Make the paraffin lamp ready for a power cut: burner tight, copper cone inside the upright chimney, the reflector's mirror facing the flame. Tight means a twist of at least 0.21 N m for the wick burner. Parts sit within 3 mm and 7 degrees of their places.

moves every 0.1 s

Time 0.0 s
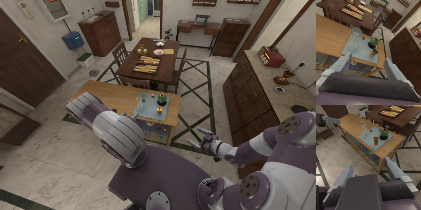C554 R553655311447556564575495566094e581554271 L451667353533549581594474477094e442570299

L500499499
B503503498
R501499499 B510511493
B520521486
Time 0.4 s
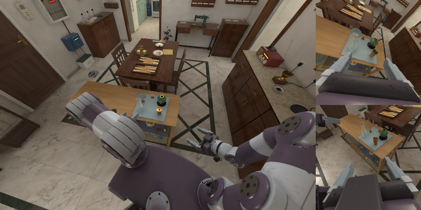C553 R552654312447556564575495566094e581554272 L451666354533549581594475477094e441570299

L499502505 B529531479
B536538474
B541542471
B543544470
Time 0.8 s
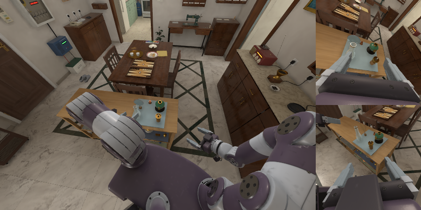C554 R553654311447556564575495566094e583554268 L452667353533549581594474477094e443571295

R501500499 B542543471
B538540473
B531533477
B524524483
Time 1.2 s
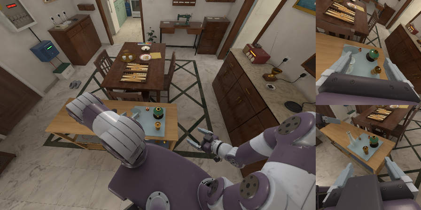C554 R553655310447556563575496566094e583554267 L452667352533549581594474477094e443570295

B514514490
hold
hold
hold
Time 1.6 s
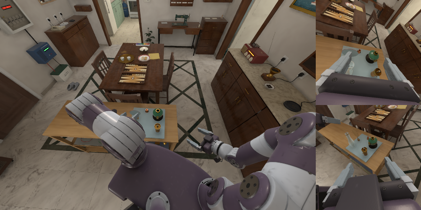C554 R553654311447556564575495566094e582554270 L451666352533549581594474477094e442570298

hold
hold
L499501503
hold
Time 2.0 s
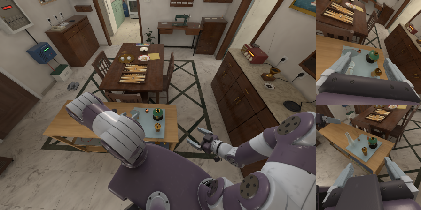C554 R553655311447556564575496566094e582554270 L451667353533549581594474477094e442570298

hold
hold
hold
Re500500499 L503502500496496494500e495498506
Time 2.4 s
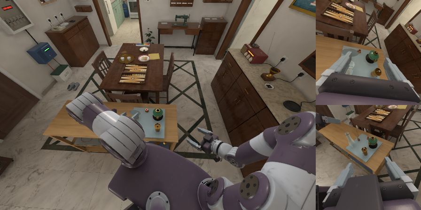C554 R553655311447556564575496566094e581554271 L451667353533549581594473478094e442571299

L505505501491491488500
L507507501488488483500
L509507501487485480500
L510507500486484479500
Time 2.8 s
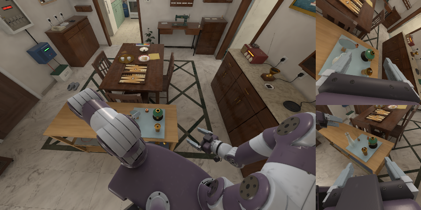C554 R553655311447556564575495566094e581554270 L455670354531555578585448502094e441570303

L510508500485483479500
L509508500486483480500
L509508501486483481500
L509508501486482481500
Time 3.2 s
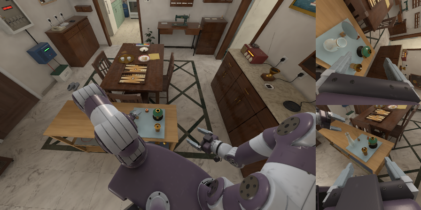C554 R553655311447556564575495566094e581554270 L458674354530562573562429535094e442569308

L510507500486481481500
L510507500486481481500
L510507500487481481500
L509508500487480482500
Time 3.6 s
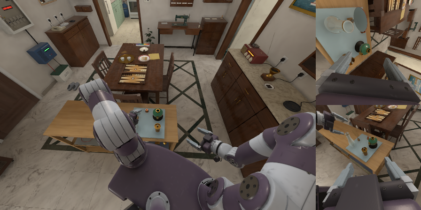C554 R553655311447556564575495566094e581554270 L462677354528567568531426560094e445569314

L509508500487480483500
L509507501487479483500
L509507500487479483500
L509508500487479484500
